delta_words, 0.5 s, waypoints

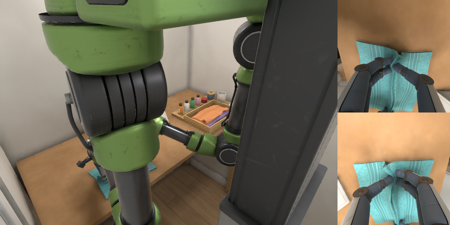R -150 642 729, 1 100 -1, 69 -1 -72, 2, tips 0 -9 141, 12 11 145, -12 10 145. L -282 642 604, 1 100 -1, -69 1 72, 0, tips 0 7 141, 12 -10 145, -12 -10 145. Base. Camera 677, -1 50 87, 100 2 0

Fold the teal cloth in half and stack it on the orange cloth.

R right 2 up 41 away 14 tipaway 0 close 2t500516492i500484493m500486494 L right 3 up 41 away 15 close 1t500484492i500517492m500517492 B500500500
